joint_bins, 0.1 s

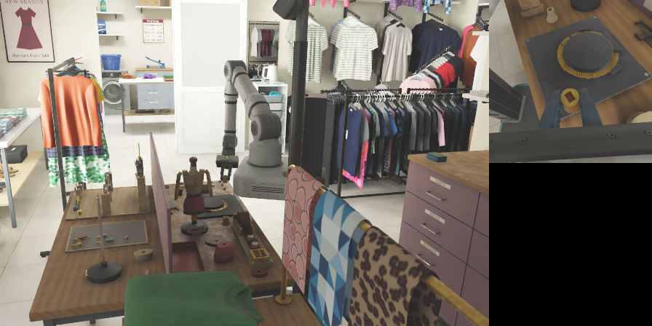R joints 55 53 125 30 52 2, 274 -156 98, -5 76 -65, 100 7 0, 23. Torso joints 608. Base. Camera -150 1818 786, 16 -94 -29, -99 -17 2

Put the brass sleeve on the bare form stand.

128 128 129 128 128 128 1 128 128 128 128
